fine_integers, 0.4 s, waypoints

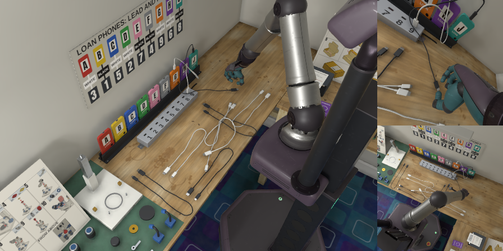R 488 -211 70, -26 -6 -96, 97 -5 -26, 15, tips 17 26 106, 17 68 108, 6 43 73, -10 39 64, -22 40 58. Base. Camera -175 811 1168, 45 -47 -76, -72 -69 0
48827,-21097,6951,-21545,-20643,3470,1459,1711,2585,10623,1738,6762,10769,627,4327,7349,-975,3916,6394,-2193,3952,5774,0,0,0

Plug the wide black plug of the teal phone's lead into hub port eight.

49544,-20690,7151,-14157,-25786,2229,1468,1705,2595,10614,1737,6763,10765,656,4316,7368,-975,4036,6542,-2142,3952,5737,42,-1,-1
